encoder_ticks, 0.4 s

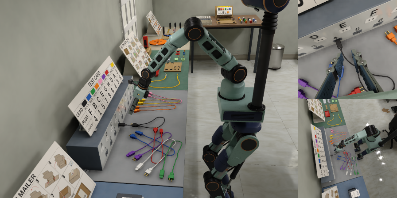R joints -27 38 -26 108 37 14 -18, 620 45 138, 44 -4 -90, -11 -99 -1, 27. Torso joints 387. Base. Camera 260 1380 968, 16 -86 -48, -99 -15 -7
1739,2475,1757,3278,2471,2212,1843,27,387,0,0,2048

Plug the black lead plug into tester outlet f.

1798,2529,1835,3314,2508,2107,1843,27,387,0,0,2048
